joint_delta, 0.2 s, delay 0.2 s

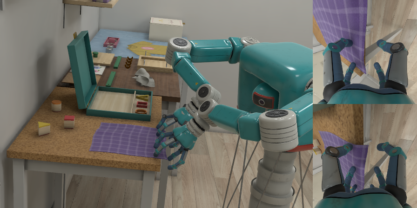R joints 96 20 -91 104 52 -93 -12, 472 -18 -8, 61 -17 -78, -34 83 -44, 75, tips 0 -44 123, 44 0 123, 0 44 123, -44 0 123. L joints 77 54 -80 119 -141 67 -57, 523 139 -9, 62 -17 -77, -71 -53 -46, 74, tips 0 44 123, 44 0 123, 0 -44 123, -44 0 123. Torso joints 281. Base. Camera 946 1387 634, -27 -90 -33, -96 26 10

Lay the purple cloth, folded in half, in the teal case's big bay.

R499495489502483495511499t500500500i500500500m500500500r500500500 L487498498505461502519501t500500500i500500500m500500500r500500500 B500500500
